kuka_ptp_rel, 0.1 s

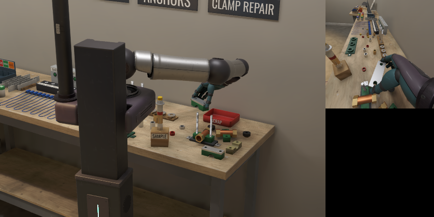R joints 61 97 79 57 -43 79 -55, 553 -162 160, -39 31 -87, 63 78 0, 87, tips 14 -1 126, 21 101 125, 5 100 126, -12 97 122, -28 96 107. Torso joints 843. Base. Camera -1503 -717 969, 88 31 -37, 34 -94 0

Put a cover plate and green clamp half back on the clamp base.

PTP_REL {A1 -0.07, A2 -0.74, A3 -0.48, A4 -0.18, A5 -0.43, A6 3.55, A7 -3.74}
GRIP(71.8)
